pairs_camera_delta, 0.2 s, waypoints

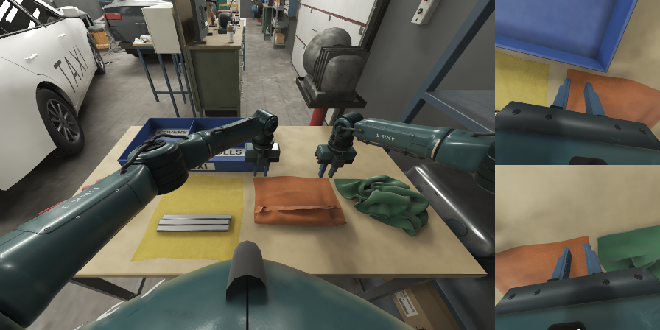R 288 32 657, 0 71 71, 100 0 0, 26. L 47 27 654, -1 71 70, 100 0 1, 27. Base. Head 0 45. Camera 528, 0 -71 -71

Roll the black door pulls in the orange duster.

R: position x=+1 y=+3 z=+6 | L: position x=+0 y=+4 z=+6 rotation rx=+0.1 ry=+0.0 rz=+0.0
